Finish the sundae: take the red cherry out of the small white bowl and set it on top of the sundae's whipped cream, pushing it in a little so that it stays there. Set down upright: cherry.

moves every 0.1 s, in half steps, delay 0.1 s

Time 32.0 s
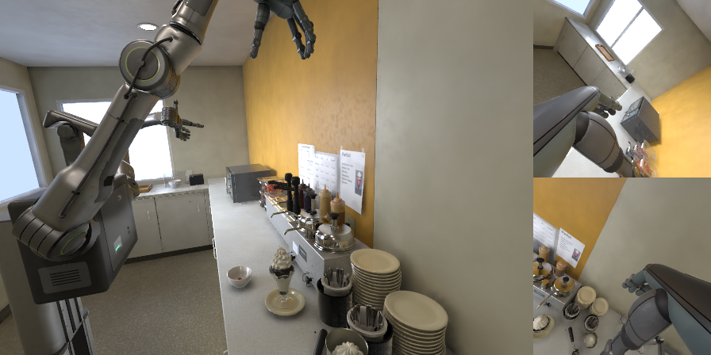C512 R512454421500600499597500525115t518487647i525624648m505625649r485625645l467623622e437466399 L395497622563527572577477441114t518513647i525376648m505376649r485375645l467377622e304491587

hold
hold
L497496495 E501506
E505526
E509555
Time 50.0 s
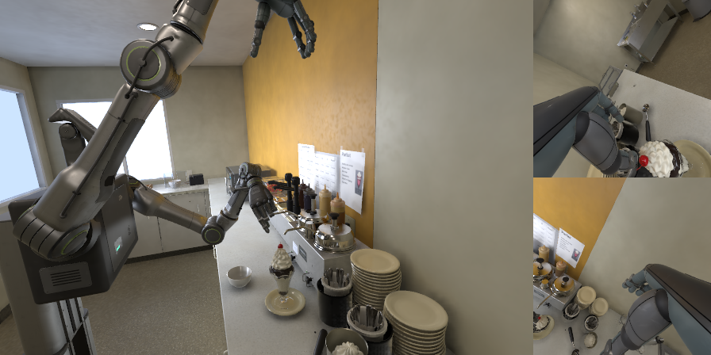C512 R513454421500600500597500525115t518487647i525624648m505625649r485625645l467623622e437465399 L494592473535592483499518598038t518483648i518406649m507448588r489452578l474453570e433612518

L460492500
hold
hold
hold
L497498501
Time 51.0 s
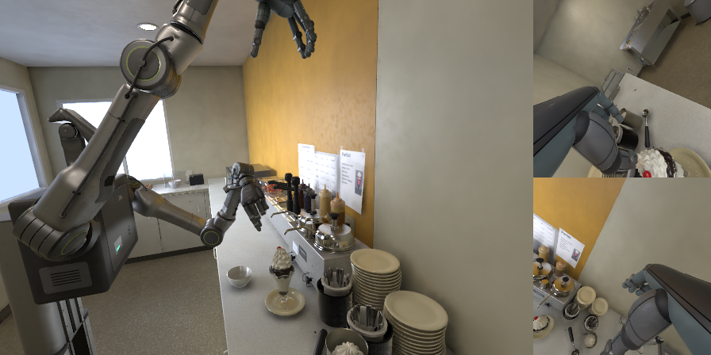C512 R513454421500600500597500525115t518487647i525624648m505625649r485625645l467623622e437465399 L488591473535592481500520598038t518483648i518406649m507448588r489452578l474453570e431615519

hold
R497506503501500498500 L499502504499506491500t500494500i499503500
R504508506 L501508509501512479500t500491500i499507500
R517518511500498496500 L505514515504518467500t500489500i500510500
R529522519498498493500 L506520519507524458500t500495500i500511500
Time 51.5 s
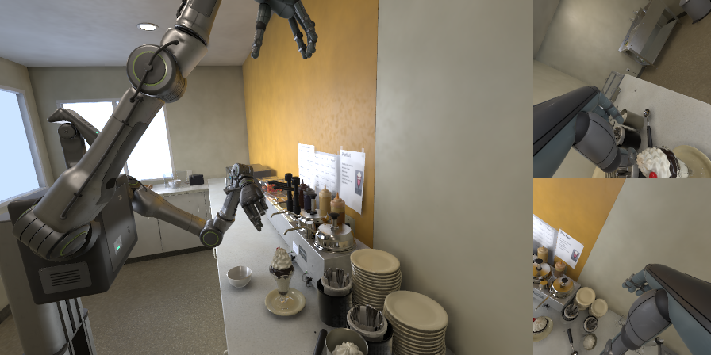C512 R514455421501600500597499525115t518487647i525624648m505625649r485625645l467623622e440468399 L488591473540589480505520598029t518476648i517410649m507448588r489452578l474453570e430616520

R543530527498496489500 L504524523510528450500t500496500i500506500
R560538533499496487500 L508526524511530447500t500500499i500502500
R572548537499496487500 L509528527512528445500t501495499i501505499m500500498r500500498l501500499
R577558541499496487500 L508526524512528445500t500499500i500502500m500500501r499500500l500500501
R576568543499496487500 L508528524514528443500i500502499m500500501l500500501
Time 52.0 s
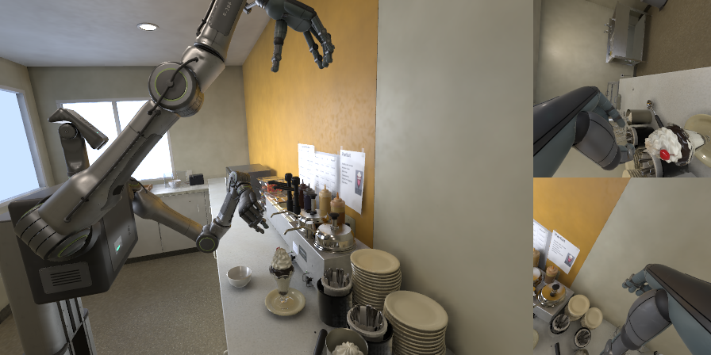C512 R527463427509600499596492527115t518487647i525624648m505625649r485625645l467623622e449476401 L492596478567570475531505595018t518470648i518420649m507448587r489452578l475453570e423624523

R571578543499494487500 L508526524514526443500t500498499i500504499m500500499r500500499l500500499
R565588539499494487500 L508528524515526442500t500499500i500501500m500499500r500500501l501500500
R557596536500494487500 L508528524517524442500t500497500i500503500m500500499r500500499l501500499
R546600532502496488500 L506528524517524442500t500498500m500500497r500499497l500499498
R533602527504496489500 L506526524519522443500t500501500i500498500m500500501r500500501l500500501
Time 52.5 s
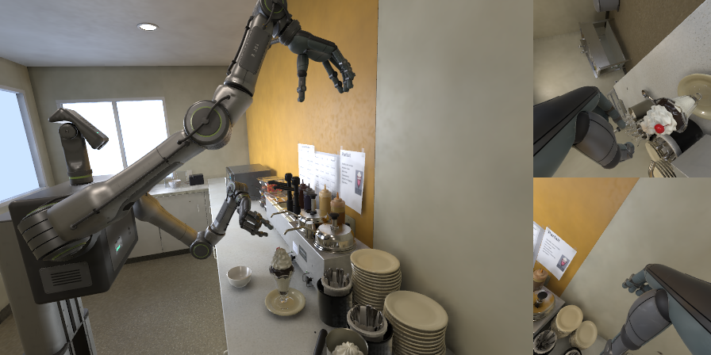C512 R543481436519598498593483531115t518487647i525624648m505625649r485625645l467623622e464497404 L495601483585540466545478586015t518468648i519422649m508448587r488452578l475453570e414634527

R521606525504496489500 L504526523519520443500i499497500r500500502
R511610521505494487500 L506526524519518443500
R502612518507494488500 L507528522521518442500
R495612513507494488500 L507528522521518442500
R488610509507496486500 L505526521522516440500
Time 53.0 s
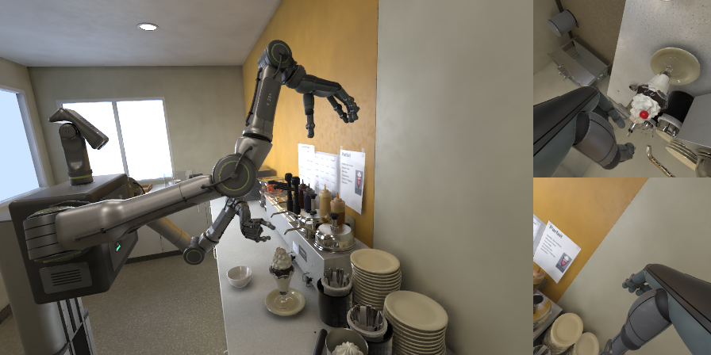C512 R548505441529596502590472534115t518487647i525624648m505625649r485625645l467623622e478529402 L497606488589507456541446574017t518469648i518420649m508448588r488452579l475453571e403642530

R485610507507496486500 L505526521522514440500
R479608505509496486500 L505526521524512441500
R475608504509496486500 L506526519526512441500
R472608500511496487500 L506524519526510441500
R470608500511494487500 L505524517526508441500
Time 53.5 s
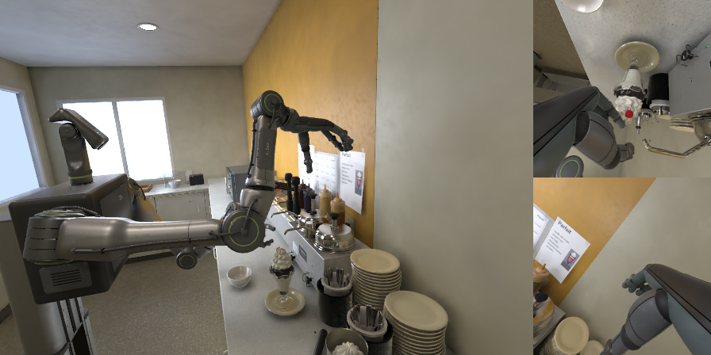C512 R545529443540591509585459534115t518487647i525624648m505625649r485625645l467623622e481562396 L499611492580478445518421558018t518469648i518420649m508448588r488452579l475453571e393648532

R467606498510494489500 L505524515526506441500
R465606498510494489500 L506524513526506441500
R462606494510496489500 L507522511528504442500
R460606494511496487500 L507522511528504440500
R458604493513496488500 L505520508528502440500
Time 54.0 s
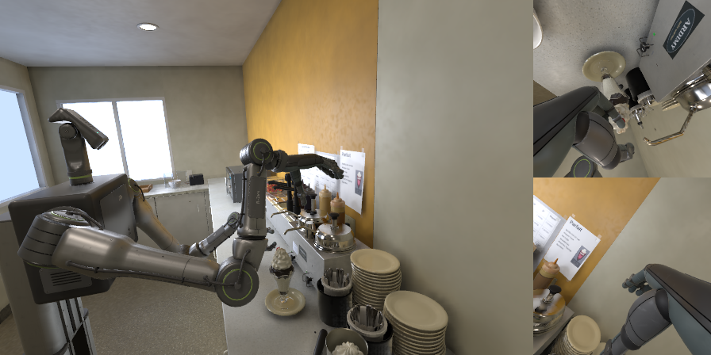C512 R539553443549585519579448533115t518487647i525624648m505625649r485625645l467623622e475592390 L500615494562458434482411541018t518469648i518420649m508448588r488452579l475453571e386652531

R456604492512494490500 L506520507528500442500
R454606492512494490500 L508520503530500443500
R452604491512496490500 L508518501531498443500
R450604490512496491500 L509518499531498443500
R448604490514496492500 L509516499531496443500
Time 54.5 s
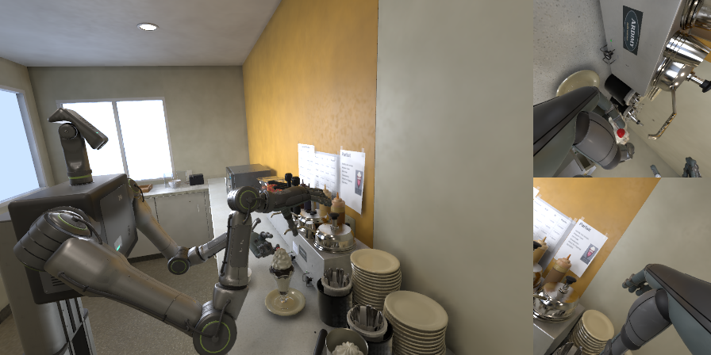C512 R529576442556578528572438530115t518487647i525624648m505625649r485625645l467623622e459621385 L501620495541451423444420522018t518469648i518420649m508448588r488452579l475453571e383654530

R445604488514498492500 L509514499531496443500
R443604486514498492500 L510512497531494443500
R441602487513498494500 L508510496531492443500
R442602485513500494500 L507508494533492446500
R440602484513500494500 L507506494532490448500
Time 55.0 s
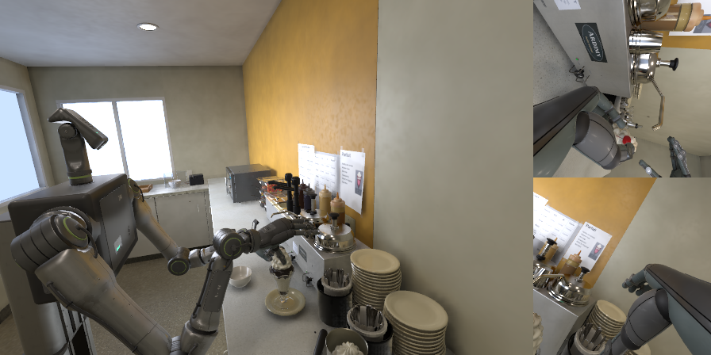C512 R518598439560571537568431525115t518487647i525624648m505625649r485625645l467623622e434646382 L503623494523457413415448503018t518469648i518420649m508448588r488452579l475453571e384654528

R440602484514502497500 L507504494529490449500
R442592485512502496500 L505504493526490452500
R447580487511502498500 L503502492524492458500
R457564490509502499500 L502500494522492463500
R467552492508502501500 L502498494518492468500
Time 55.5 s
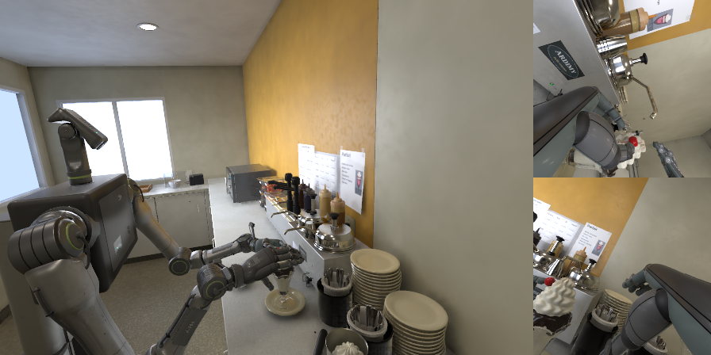C512 R506619436563566542566426517115t518487647i525624648m505625649r485625645l467623622e402661383 L504625492515469406402482490018t518469648i518420649m508448588r488452579l475453571e386653527

R477536494506502500500 L500496496513494475500
R482524496 L500496496509496480500
hold
L498498499504498495500
hold
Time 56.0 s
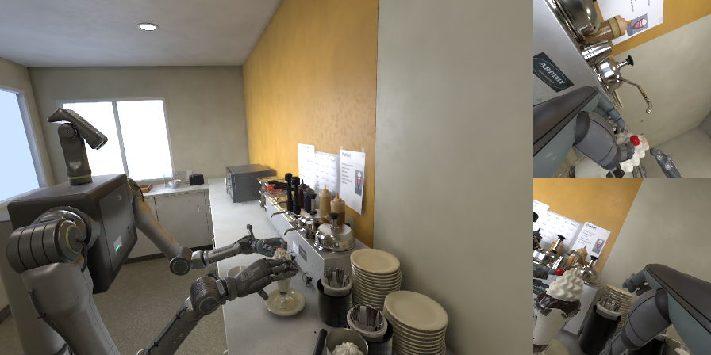C512 R502625435563564544566426514115t518487647i525624648m505625649r485625645l467623622e390664384 L504625491515475404401500485018t518469648i518420649m508448588r488452579l475453571e387653526

R498498499
hold
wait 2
L496496499
R496496500 L497496497
hold
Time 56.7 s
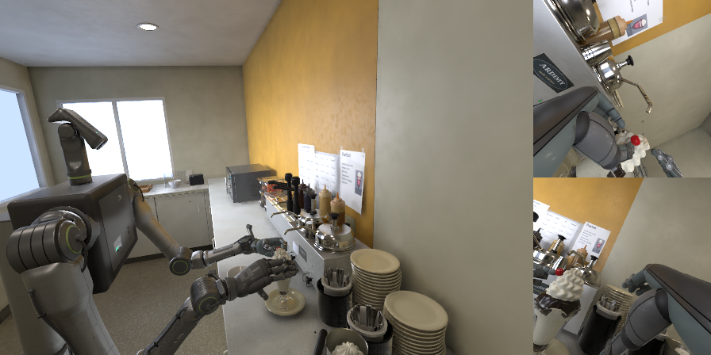C512 R502625435563564544566426514115t518487647i525624648m505625649r485625645l467623622e390664384 L504625491515476404401499485018t518469648i518420649m508448588r488452579l475453571e387653526

hold
hold
L499494491t500499500
L499492480t500498500i500501500l500500499
L499490474t500496500i500503500m500500497r500500497l500500497
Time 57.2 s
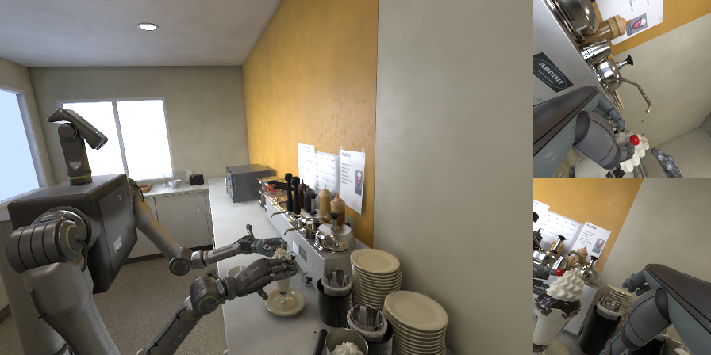C512 R502625435563564544566426514115t518487647i525624648m505625649r485625645l467623622e390664384 L504625490515476404401499485017t518469648i518420649m508448588r488452579l475453571e387653526

L500490472t500501500i500499500m499500500r500501500l501500500
L501490475t500497500i500503500m500500499r500500499l501500500
L500492477t500501500i500499500m500500502r500500501l500500502
L501492481l500500501
L499494485r500500501
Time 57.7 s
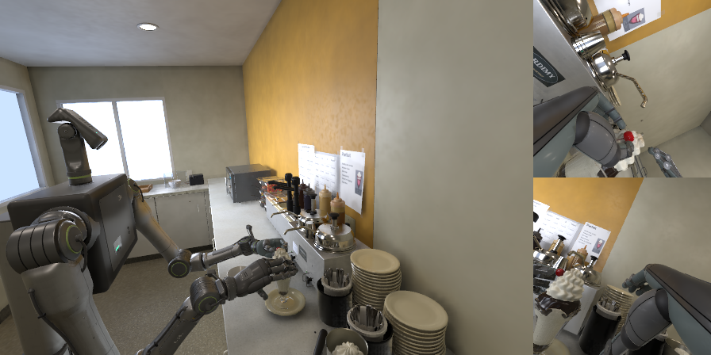C512 R502625435563564544566426514115t518487647i525624648m505625649r485625645l467623622e390664384 L505623484515476404401499485015t518467648i518421649m508448588r488452578l474454571e388653521

L500494487
L499496491
hold
hold
Lt500499500
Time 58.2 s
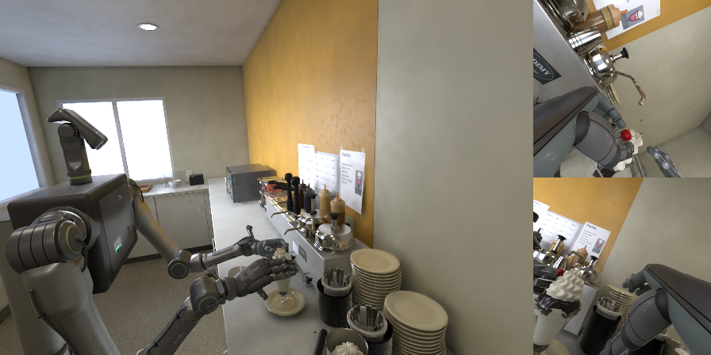C512 R502625435563564544566426514115t518487647i525624648m505625649r485625645l467623622e390664384 L505623482515476404401499485016t518468648i518421649m507448588r488452579l475454571e388653519

Lt500496500i500503500
hold
Lt500496500i500504500
Lt500497500i500504500
Lt500497500i500504500
Lt500497500i500504500
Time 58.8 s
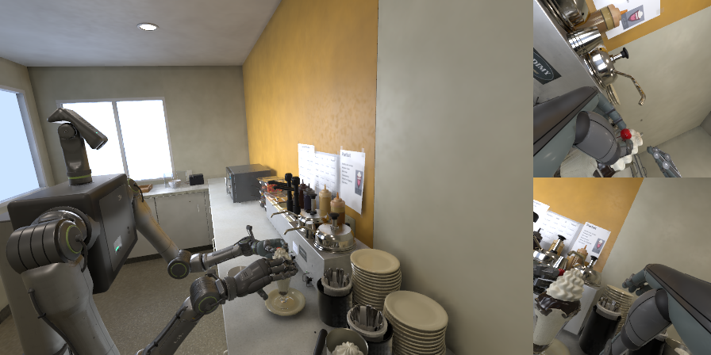C512 R502625435563564544566426514115t518487647i525624648m505625649r485625645l467623622e390664384 L505623482515476404401499485008t518463648i519425649m507448588r488452579l475454571e388653519

Lt500499500i500501500
Lt500497499i500503499m500500498r500500498l500500498
Lm500500496r500500497l501500497
Lt500495499i500504499r500500496
Lm500500496r500500497l501499497
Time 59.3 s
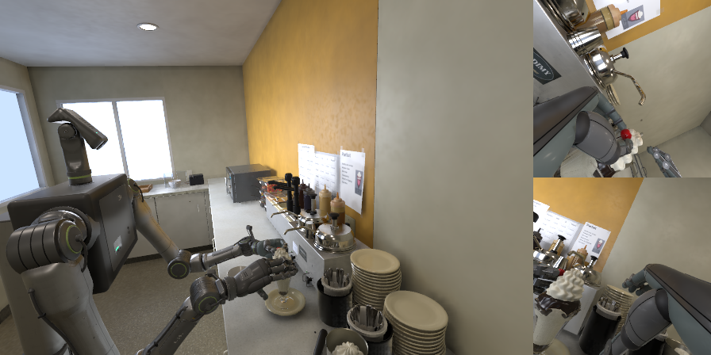C512 R502625435563564544566426514115t518487647i525624648m505625649r485625645l467623622e390664384 L505623482515476404401499485007t518462648i518427649m508448586r488452576l475454569e388653519

Lm500500496r500499497
Lt500496499l500499498
L496496499i501504499
L494488504
L492480510
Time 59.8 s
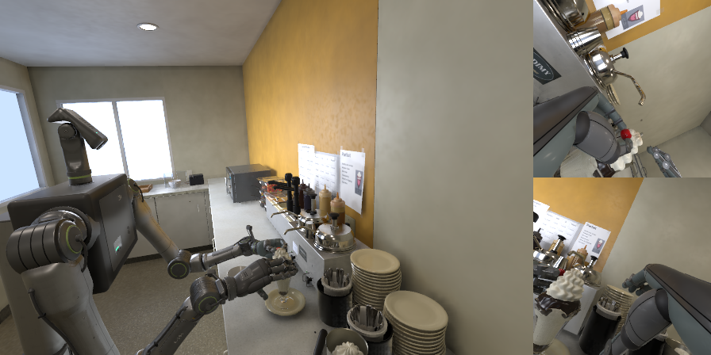C512 R502625435563564544566426514115t518487647i525624648m505625649r485625645l467623622e390664384 L505623482515476404401499485006t518461648i519427649m508448581r488452573l475452566e388653519

L489474517497502503500
L487474519493504508500
L488478515485508518500
L490484509477510528500
L490486505471512538500
